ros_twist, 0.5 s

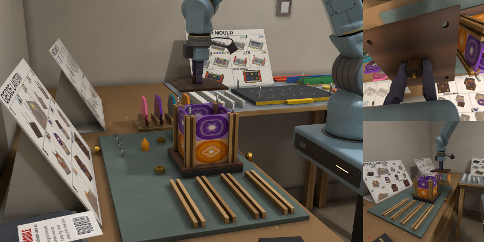R 470 -145 198, 1 0 -100, 0 100 0, 27. Base. Camera 806 905 406, -25 -92 -29, -97 26 0

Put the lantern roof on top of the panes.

twist: {linear: {x: 0.053, y: 0.258, z: 0.041}, angular: {x: 0.00, y: 0.00, z: 0.00}}
gripper: {position: 0.000}
cmd_vel: {linear: {x: 0.000, y: 0.000}, angular: {z: 0.000}}
